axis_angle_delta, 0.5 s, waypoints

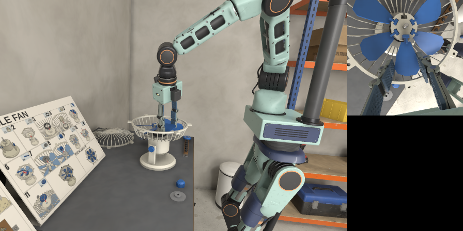R 448 151 192, -4 -28 -96, -62 -75 24, 50. Base. Camera 369 941 449, 7 -96 -26, -99 -10 7

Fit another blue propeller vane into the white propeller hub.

position: 0.0 0.0 -0.6; rotation: 0.38 -0.62 0.69 0.1; gripper: 4.0
base: 0.0 0.0 0.0
